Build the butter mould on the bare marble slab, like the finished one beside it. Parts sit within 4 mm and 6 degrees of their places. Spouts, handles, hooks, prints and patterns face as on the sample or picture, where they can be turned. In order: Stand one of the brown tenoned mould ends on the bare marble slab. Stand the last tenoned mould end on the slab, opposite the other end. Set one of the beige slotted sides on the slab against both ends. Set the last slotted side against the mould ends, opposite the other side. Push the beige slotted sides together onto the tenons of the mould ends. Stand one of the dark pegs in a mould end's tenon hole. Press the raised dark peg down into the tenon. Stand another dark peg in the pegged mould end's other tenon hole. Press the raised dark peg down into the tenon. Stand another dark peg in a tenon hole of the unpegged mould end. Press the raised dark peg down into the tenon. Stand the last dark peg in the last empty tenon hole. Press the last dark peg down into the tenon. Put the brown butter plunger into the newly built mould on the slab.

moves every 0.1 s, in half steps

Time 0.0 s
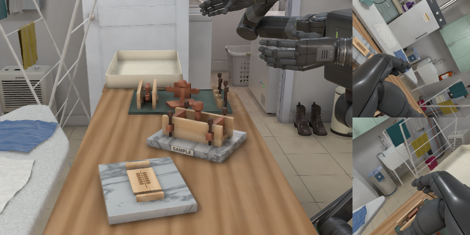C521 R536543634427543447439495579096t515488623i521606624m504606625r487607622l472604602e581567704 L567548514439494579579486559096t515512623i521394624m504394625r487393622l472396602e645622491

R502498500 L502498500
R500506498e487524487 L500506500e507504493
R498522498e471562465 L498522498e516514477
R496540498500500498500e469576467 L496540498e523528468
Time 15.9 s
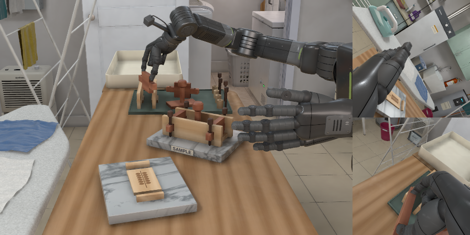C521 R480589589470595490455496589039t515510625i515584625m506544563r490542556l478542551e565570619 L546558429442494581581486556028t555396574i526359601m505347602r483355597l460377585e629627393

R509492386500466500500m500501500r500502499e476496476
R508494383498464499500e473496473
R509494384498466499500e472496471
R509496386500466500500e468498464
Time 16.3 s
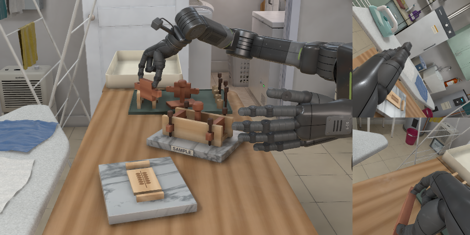C521 R482589566474595483436496577039t515510625i515584625m506545563r490543555l478542551e559569613 L546558429442494581581486556028t555396574i526359601m505347602r483355597l460377585e629628393

R509496386500466500500e467498460
R511498384500466500500e466500456
R509498386500466500500e468496455
R509496384500466500500
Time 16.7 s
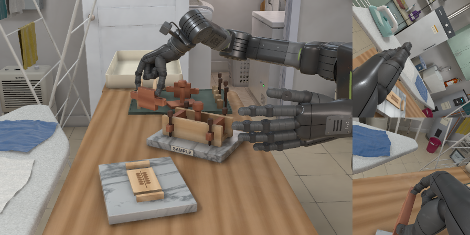C521 R483588543479595478420496560039t515510625i515584625m506545563r490543555l478542551e553569605 L546558429442494581581486556028t555396574i526359601m505347602r483355597l460377585e630627393

R509498384500466500500
R508500383498466501500
R507500385498466501500
R507500387498466501500e471498440
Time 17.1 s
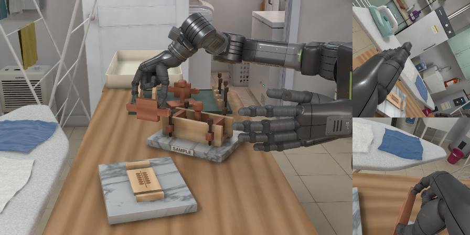C521 R485589520485595473408496540039t515510625i515584625m506545563r490543555l478542551e546569594 L546558429442494581581486556028t555396574i526359601m505347602r483355597l460377585e630627393

R507500387500466500500e475494439
R509500386500466500500
R509502384500466500500
R509506386498466501500
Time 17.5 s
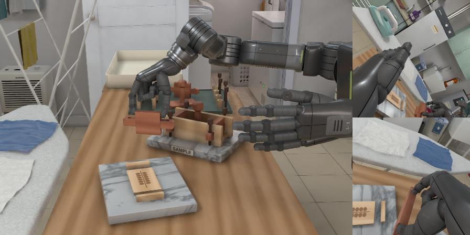C521 R486590497492595471402497518039t515510625i515584625m506545563r490543555l478542551e541569580 L546558429442494581581486557028t555396574i526359601m505347602r483355597l460377585e630627393

R507506385498466501500
R507508387498466501500e486500425
R507510387498466501500e489498422
R507514391501468502500
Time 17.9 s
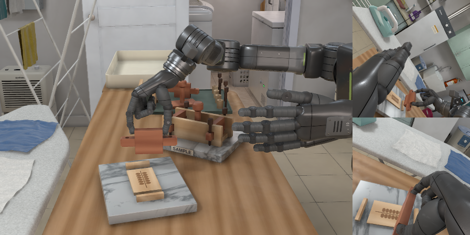C521 R487592475499595469400497494039t515510625i515584625m506545563r490543555l478542551e538569565 L546558429442494581581486556028t555396574i526359601m505347602r483355597l460377585e629628393

R507516400499470502500
R507524414498474501500
R506528431498478501500
R503530455498486501500
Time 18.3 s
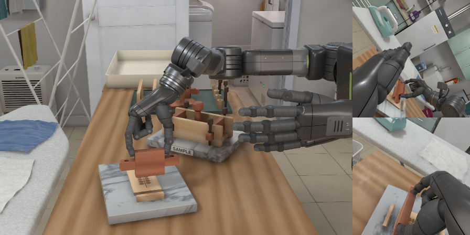C521 R489597458504595470403497477039t515510625i515584625m506545563r490543555l478542551e538572552 L546558429442494581581486556028t555396574i526359601m505347602r483355597l460377585e629627393

R501532477
R502520493500498500500
hold
hold
hold
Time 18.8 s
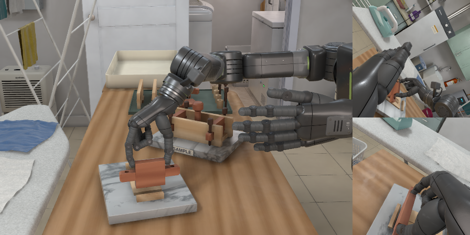C521 R489601456504595470403497476039t515510625i515584625m506545563r490543555l478542551e539574549 L546558429442494581581486556028t555396574i526359601m505347602r483355597l460377585e629627393

R501498504
hold
R500500506
R500500508
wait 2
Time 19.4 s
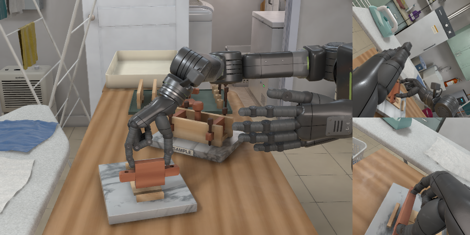C521 R489602457504595470403497476039t515510625i515584625m506545563r490543555l478542551e539574550 L546558429442494581581486556028t555396574i526359601m505347602r483355597l460377585e629627393

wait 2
R500500500
R499504496498500501500
R498508494
R499508496
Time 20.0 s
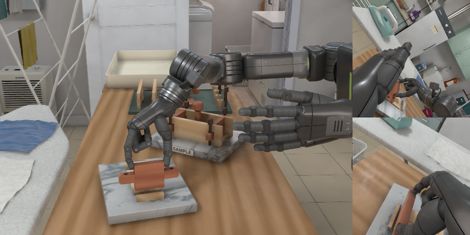C521 R488603456504595469403497476039t515510625i515584625m506545563r490543555l478542551e539575549 L546558429442494581581486556028t555396574i526359601m505347602r483355597l460377585e629627393

R499508498
R501508502
R501510502
R501510504e501500502
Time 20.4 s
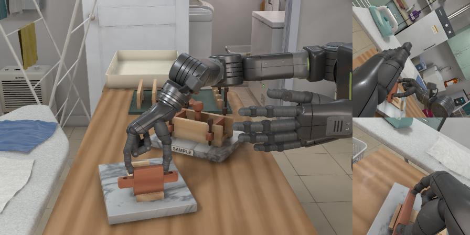C521 R488605455504595469403496476039t515510625i515584625m506545563r490543555l478542551e539576549 L546558429442494581581486556028t555396574i526359601m505347602r483355597l460377585e629627393

R501510504
R502506506
R501506504
R501506504
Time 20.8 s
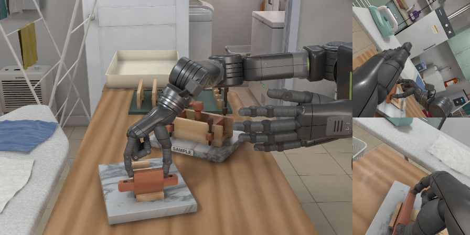C521 R488607456504595469403496476039t515510625i515584625m506545563r490543555l478542551e539577550 L546558429442494581581486556028t555396574i526359601m505347602r483355597l460377585e630627393

hold
hold
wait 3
R502498501
hold
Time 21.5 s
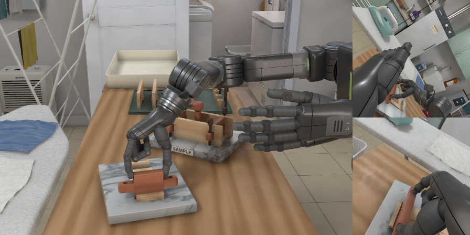C521 R488608456504595469403496476039t515510625i515584625m506545563r490543555l478542551e539577550 L546558429442494581581486556028t555396574i526359601m505347602r483355597l460377585e630627393

hold
R502498501t500508500i501493500
Rt500499500i500499500
Ri500501500
Rt500498500i500501500
Rt500498500i500502500
Rt500497500i500503500
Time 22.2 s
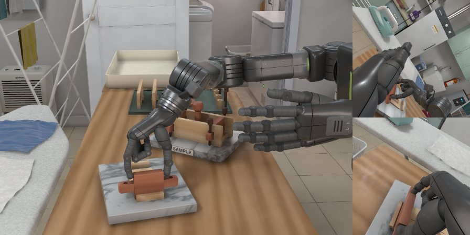C521 R488608455504595469403496476044t515507625i515587625m506545563r490543555l478542551e539577550 L546558429442494581581486556028t555396574i526359601m505347602r483355597l460377585e630627393

Rt500492500i500508500m500499504r500498504l501498503
Rm500500506l500499503
Rm500500506r500498507l501498506
Rm500500506r500500504
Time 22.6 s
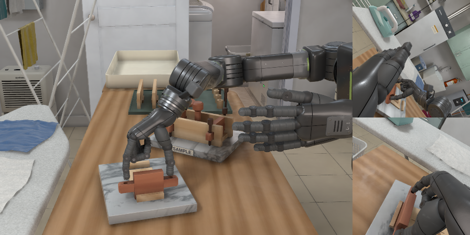C521 R488608455504595469403496476054t515500625i515594625m506545569r490541561l478540555e539577550 L546558429442494581581486556028t555396574i526359601m505347602r483355597l460377585e630627393

R501486502m500499505r500500503l500499502
R501468504m500499504r500500502l500500502
R501452504
R503444503r500500502
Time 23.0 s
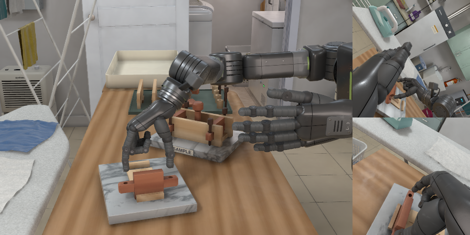C521 R488602456504595469403497476054t515500625i515594625m506544574r490541564l478540558e539575549 L546558429442494581581486556028t555396574i526359601m505347602r483355597l460377585e630627393

R501444502l500500502
R501452502r500500502
R501468502r500499501
Rl501500500
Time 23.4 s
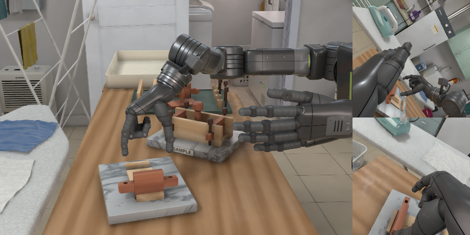C521 R488594455504595469403496476054t515500625i515594625m506544574r490541566l478539560e539570548 L546558429442494581581486556028t555396574i526359601m505347602r483355597l460377585e630627393

hold
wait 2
Rt500498500i501502500m500500505
Rt500495500i504506500m499501521
Rt500491499i506507500m499522542
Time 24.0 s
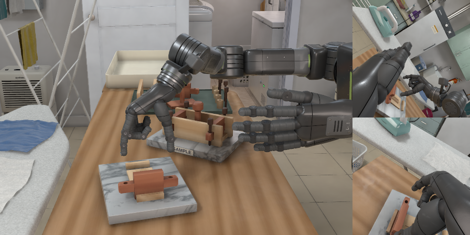C521 R488594455504595469403496476059t515496625i517598625m505543588r490540566l479539559e539570548 L546558429442494581581486556028t555396574i526359601m505347602r483355597l460377585e630627393

Rt500490498i506507499m500555544
Ri505506499m501554529
Rt500496499m501540508
Rm501518500
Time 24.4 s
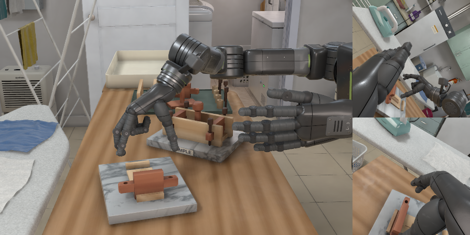C521 R488594455504595469403496476096t515488623i523606624m506601626r490540566l479539559e539570548 L546558429442494581581486556028t555396574i526359601m505347602r483355597l460377585e630627393

hold
hold
hold
R506492525501496502500t500508502i500497501m500497500
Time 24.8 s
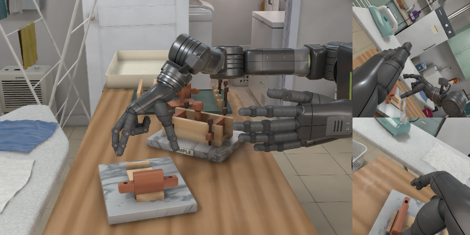C521 R488594456504595469403496476096t515488623i523606624m506606625r490540566l479539559e539570548 L546558429442494581581486556028t555396574i526359601m505347602r483355597l460377585e630627393

R509490550503492503500t500514502i500492501m500492500e496496549
R511490578504490507500t500516501i500489501m500488500e496498576
R512492595506488506500t500512500i500488500m500488500e501502592
R514494609507484508500t500509500i500489500m500488500e505510605
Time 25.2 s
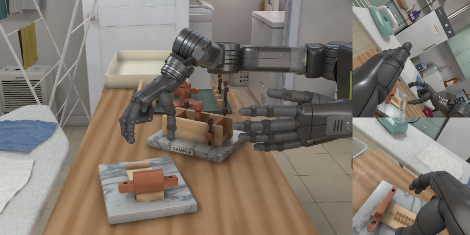C521 R490592471502596473405493469072t515505625i523592626m506593625r490540566l479539559e538570562 L546558429442494582581486556028t555396574i526359601m505347602r483355597l460377585e630627393

R514494615507482508500t500511500i500489500m500488500e512510609
R516496621507480508500t500514500i500489500m500488500e522510613
R516494623509482508500i500489500m500488500
R518496620509482510500t500508500i500488500m500488500
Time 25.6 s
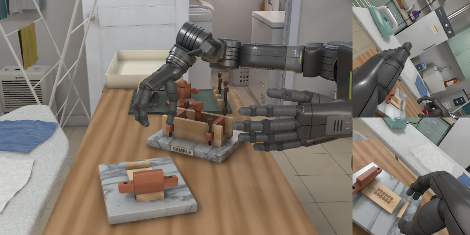C521 R492592494499597478411489457044t515519625i523578626m506578626r490540566l479539559e542572583 L546558429442494582581486556028t555396574i526359601m505347602r483355597l460377585e630627393

R518496620509482510500t500501500i500499500m500498500
R516498621507480508500t500507499i500497499m500497499r500500498l500500498
R516496621507482508500t500502500i500497500m500497500r500500501l500499500
R516498621507482508500t500503499m500496499r499500500
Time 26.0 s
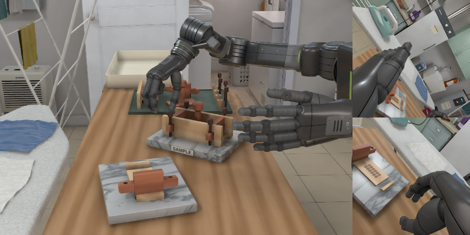C521 R495592518495598482418486445034t515523624i523573625m506572625r490540565l479539559e552574603 L546558429442494581581486556028t555396574i526359601m505347602r483355597l460377585e630627393

R517496618509482508500t500499500i500499500m500499500r500500501l500500501e566496587
R517498618509482508500i500499500m500499500
R515498619509482510500
R515496619507480510500
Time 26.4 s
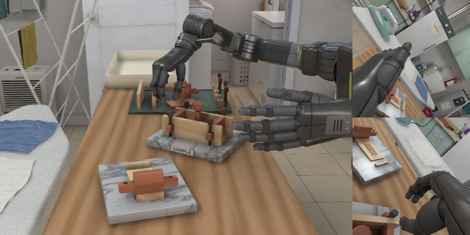C521 R498592538491599486425484436034t515523624i523572625m506571625r490540566l479539559e565574619 L546558429442494582581486556028t555396574i526359601m505347602r483355597l460377585e629627393

R517498618507480508500
R518498620507482508500
R517498618509482510500
R515498619509482510500
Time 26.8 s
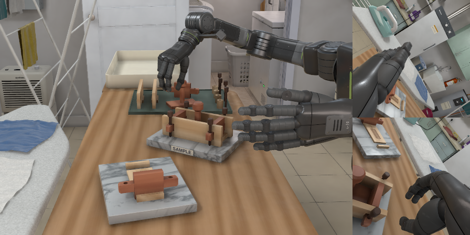C521 R501592565485598490436483425033t515523624i523571626m506571625r490540566l479539559e580573630 L546558429442494582581486556028t555396574i526359601m505347602r483355597l460377585e629627393

R515500619509482510500
R517502618509482510500
R517500618509482510500
R517500618509482508500
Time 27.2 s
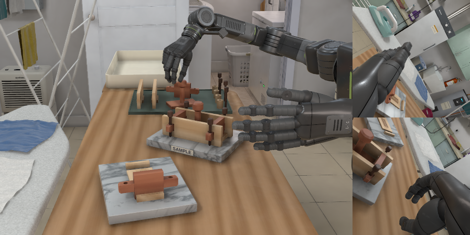C521 R504592589480598493446483417033t515523624i523571626m506571625r490540566l479539559e593571636 L546558429442494582581486556028t555396574i526359601m505347602r483355597l460377585e629627393

R515502619507480508500
R517506618507480510500
R517506618509482510500
R517508616509482510500
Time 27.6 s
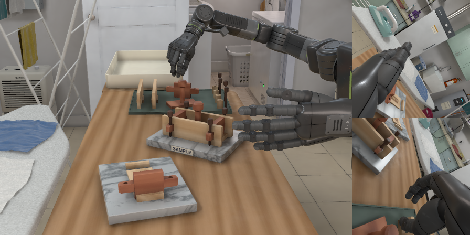C521 R506594612474597495458484411033t515523624i523571626m506571625r490540566l479539559e600569638 L546558429442494582581486556028t555396574i526359601m505347602r483355597l460377585e629627393

R514508615509482510500
R513512613509482510500
R514516607509482508500
R513522592508486506500
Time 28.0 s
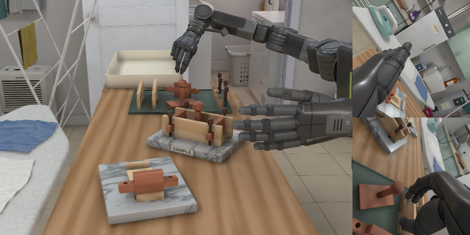C521 R509597635469595496470486405033t515523624i523571626m506571625r490540566l479539559e599570637 L546558429442494581581486556028t555396574i526359601m505347602r483355597l460377585e629627393

R512526574506488506500
R507532544
R504536520502496501500
R501526504
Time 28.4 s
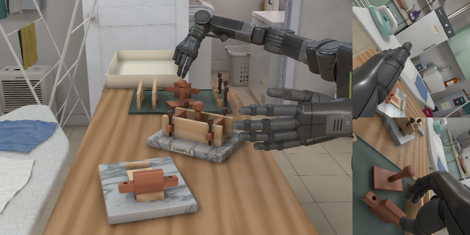C521 R510603643467594497475488404033t515523624i523571626m506571625r490540566l479539559e596571637 L546558429442494581581486556028t555396574i526359601m505347602r483355597l460377585e630627393

hold
hold
hold
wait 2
R500496494
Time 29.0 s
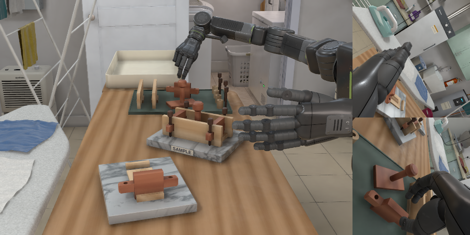C521 R510604643467594497475488404033t515523624i523571626m506571625r490540566l479539559e597571637 L546558429442494581581486557028t555396574i526359601m505347602r483355597l460377585e630627393

hold
hold
hold
R499514498
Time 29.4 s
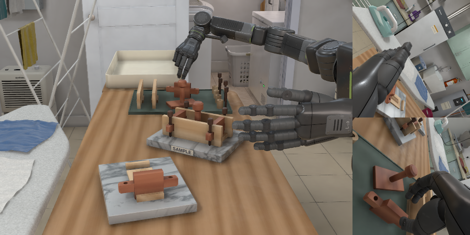C521 R510604642467594497475488404033t515523624i523571626m506571625r490540566l479539559e597571637 L546558429442494581581486556028t555396574i526359601m505347602r483355597l460377585e630627393

R499530498
R501538498
R501536498
R501528498
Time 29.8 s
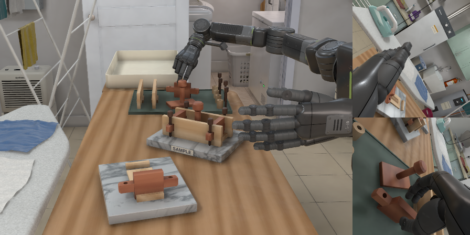C521 R510612642467594497475488404033t515523624i523571626m506571625r490540566l479539559e598571637 L546558429442494581581486556028t555396574i526359601m505347602r483355597l460377585e629627393

R501522498
hold
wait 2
Rt500502500i500497500m500498500
Rt500504500i500495500m500495500
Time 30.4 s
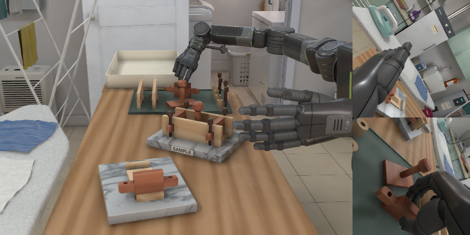C521 R510614642467594497475488404033t515523624i523571626m506570625r490540566l479539559e598571637 L546558429442494581581486556028t555396574i526359601m505347602r483355597l460377585e630627393

Rt500504500i500494500
Rt500504500i500494500m500495500
Rt500504500i500494500m500495500
Ri500494500m500495500
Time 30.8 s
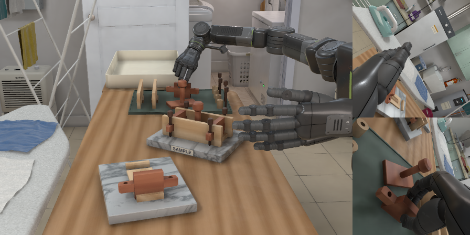C521 R510614642467594497475488404021t515528624i523563626m506564625r490540566l479539559e598571637 L546558429442494581581486556028t555396574i526359601m505347602r483355597l460377585e630627393

Rt500504500i500494500m500495500
Rt500504500i500494500m500495500
Rt500504500i500494500m500495500
Rt500499500i500499499m500495500
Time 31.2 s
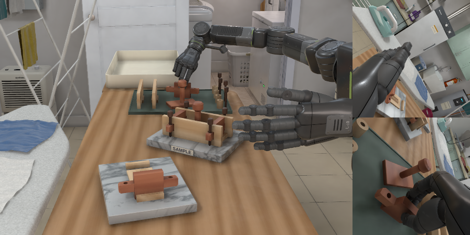C521 R510614642467594497475488404013t515530625i524558626m506559626r490540566l479539559e598571637 L546558429442494581581486556028t555396574i526359601m505347602r483355597l460377585e630627393

Rt500506498i499496498m500498499
Rt501512497i499494498m500497498r500500498l500500498
R500494500t502518495i499493498m500496497r500500497
R499462498t502516495l501500497
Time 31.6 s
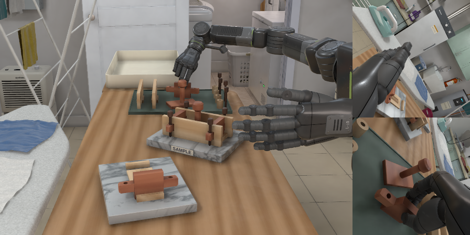C521 R510614642467594497475488404011t515531624i524557626m507558625r491540564l479539558e598571637 L546558429442494581581486556028t555396574i526359601m505347602r483355597l460377585e629627393

R501428498i498491497m499493497r500500497
R501406498r500500497l501501498
R502404493l500500498
R495412468500498500500r499500497l500500498
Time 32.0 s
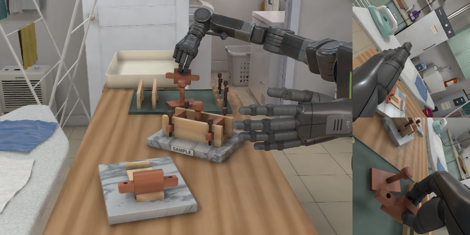C521 R510598642467594497475488404011t515531624i524557626m506558625r491540561l479540555e596571637 L546558429442494581581486557028t555396574i526359601m505347602r483355597l460377585e630627393

R490422438502494499500
R483442409502490499500r500501497l500501498
R483460395500488500500
R480474387500488500500
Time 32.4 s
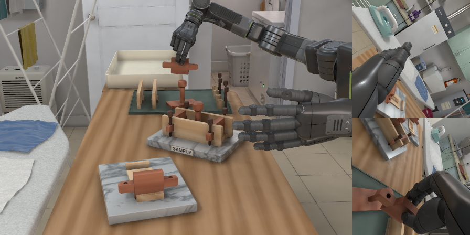C521 R507586627467594496480489403011t515531624i524557626m506558625r490541558l479540553e592571635 L546558429442494581581486557028t555396574i526359601m505347602r483355597l460377585e630627393

R480480385500488500500r499501499l500501498e482500495
R479484383500490500500e474498491
R479488383498488501500e469498488
R481492382498488501500r500501499
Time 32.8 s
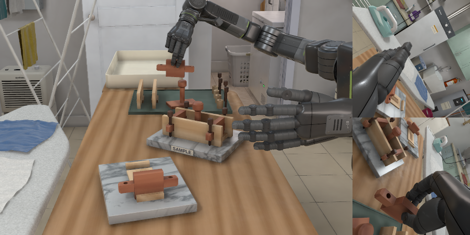C521 R503584605468594494488489401011t515531624i524557626m506558625r490541557l478541551e587571633 L546558429442494581581486556028t555396574i526359601m505347602r483355597l460377585e630627393

R479490383500488500500
R479492383500488500500
R482494384500488500500
R482494384498488501500
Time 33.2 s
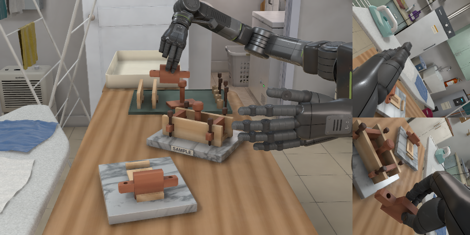C521 R498583582469595491496489401011t515531624i524557626m506558625r490542556l478541551e577572628 L546558429442494581581486556028t555396574i526359601m505347602r483355597l460377585e629627393

R482494384500488500500
R480496385500488500500e443498457
R482498384500490500500
R482498384498490501500
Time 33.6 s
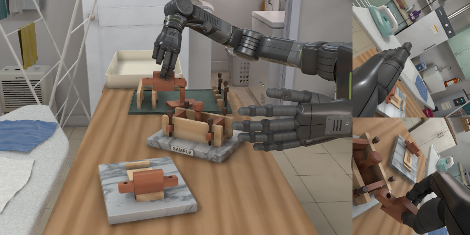C521 R494583559470595489503489401011t515531624i524557626m506558625r490542556l478541551e566572620 L546558429442494581581486557028t555396574i526359601m505347602r483355597l460377585e629627393

R482498384499488502500
R482500384501488502500
R480502387500488500500
R482504386500488500500e449494428
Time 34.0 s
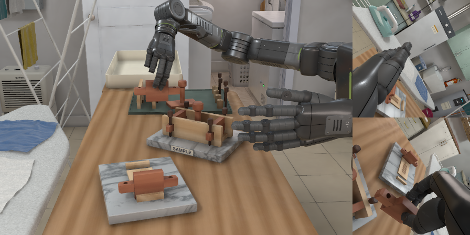C521 R490583536471595486511489401011t515531624i524557626m506558625r490542556l478541551e554572607 L546558429442494581581486557028t555396574i526359601m505347602r483355597l460377585e629627393

R480508387500488500500e451494421
R482510386501488502500e454494418
R480514387498490501500e459500414
R481518389498490501500e462500411
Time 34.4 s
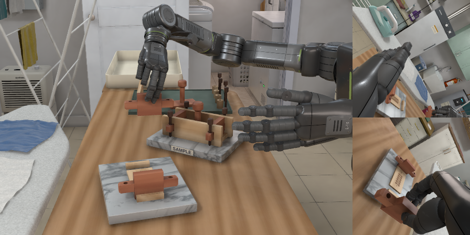C521 R486585517472595485519490402011t515531624i524557626m506558625r490542556l478541551e545571591 L546558429442494581581486557028t555396574i526359601m505347602r483355597l460377585e629627393

R481522391500490500500e470502407
R483532395501488502500e476504409
R486538406501490502500
R488548426501492502500
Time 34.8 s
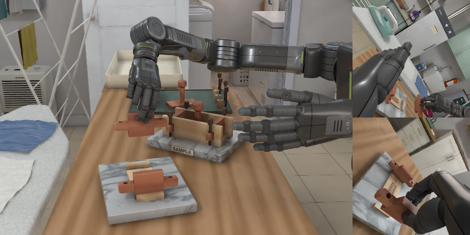C521 R482592493474595483526490404011t515531624i524557626m506558625r490542556l478541551e540571573 L546558429442494581581486557028t555396574i526359601m505347602r483355597l460377585e630627393

R493548448
R496548472498498501500
R498540488498498501500
R501524498
